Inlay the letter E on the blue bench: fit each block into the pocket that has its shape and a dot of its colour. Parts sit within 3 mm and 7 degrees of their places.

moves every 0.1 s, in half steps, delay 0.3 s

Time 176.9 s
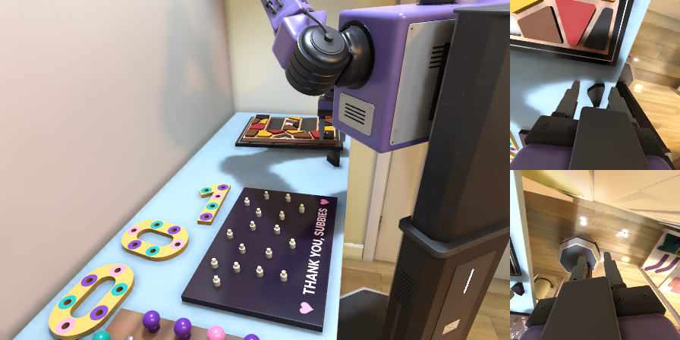C529 R639585523500600500599500517033e634461475 L554604477500600501597500477055e504485456

L500524496e513512515
Le507508509
hold
hold
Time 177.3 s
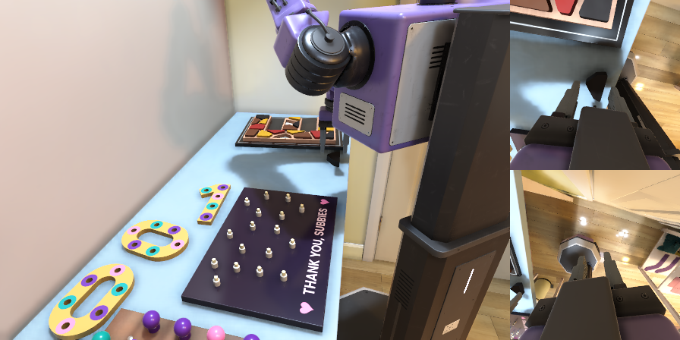C529 R639585523500600500599500517033e634461474 L554609470500600500597500477055e507486457

hold
L500502500
L500512500
L500522500500502500500
L500522500
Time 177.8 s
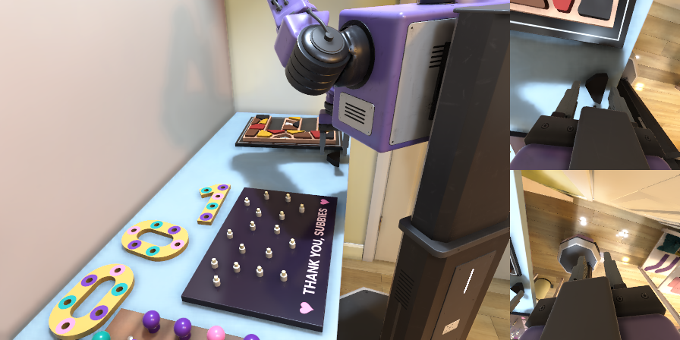C529 R639585523500600500599500517033e634461475 L554611470500600500597500477055e508486459

L500514500500502500460
L500506500500500500460
L500502500500500500462
hold
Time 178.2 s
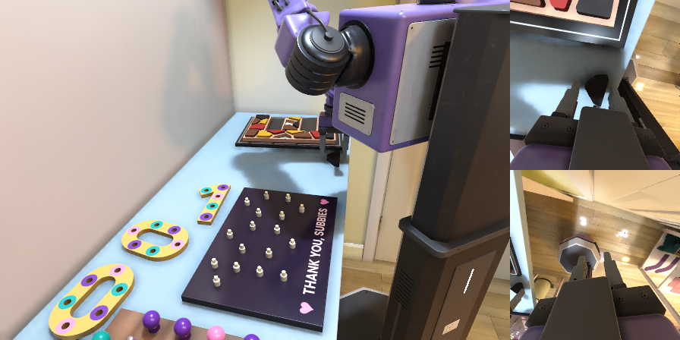C529 R639585523500600500599500517033e634461475 L554614470500600500597500476053e510488460

L500498500
L500478500
L498456502500502500500
L487442515500518500500e447480465
L471442531500540500500e422494461
